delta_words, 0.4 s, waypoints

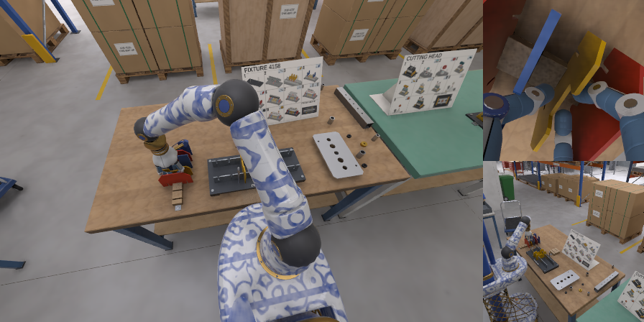R -285 650 379, 1 100 0, 17 -1 -99, 22, tips 0 -19 147, 17 9 147, -16 9 147. Base. Camera 713, 0 83 55, 100 0 0

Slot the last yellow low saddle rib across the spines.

R down 12 tipaway 0i500500500m500500500 B500500500
